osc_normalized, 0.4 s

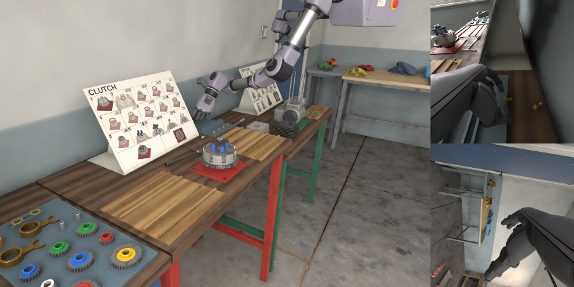R 643 -365 338, -59 -67 -45, 68 -71 16, 96, tips 15 -12 123, 26 105 124, 5 106 125, -16 106 122, -40 102 103. L 379 604 23, 38 26 -89, 73 -67 12, 11, tips 15 -28 108, 22 -64 109, 5 -44 74, -11 -40 66, -27 -38 60. Base. Camera -813 1238 492, 77 -49 -40, -53 -85 2

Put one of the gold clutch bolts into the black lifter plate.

[0.000, 0.000, 0.000, 0.000, 0.000, 0.000, -1.00, 0.000, 0.000, 0.000, 0.000, 0.000, 0.000, 0.000, 0.000, 0.000, 0.000, 0.000, 0.000, 0.000, 0.000, 0.000, 0.012, 0.007, -0.089, 0.000, 0.000, 0.000, 0.78, 0.000, 0.000, 0.000, 0.000, 0.000, 0.000, 0.000, 0.000, 0.000, 0.000, 0.000, 0.000, 0.000, 0.000, 0.000, 0.000, 0.000, 0.000]
